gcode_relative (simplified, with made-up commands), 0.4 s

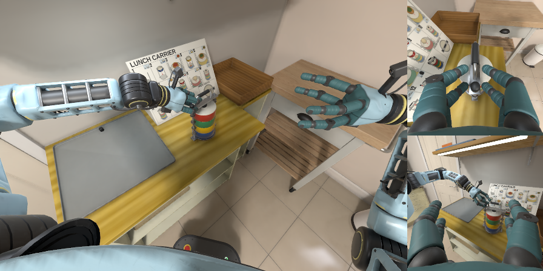R 440 -155 354, 12 99 -7, 99 -13 -3, 112, tips 19 -66 131, 19 66 131, -19 66 131, -19 -66 131. L 549 139 213, 66 -46 -59, -57 -82 0, 22, tips 19 19 131, 19 -19 131, -19 -20 131, -19 20 131. Base. Camera 128 15 566, 61 12 -78, 20 -98 0

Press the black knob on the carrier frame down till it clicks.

T2 G91 G1 X0.1 Y-0.1 Z7.4 A0.0 B0.0 C0.0 S23.3
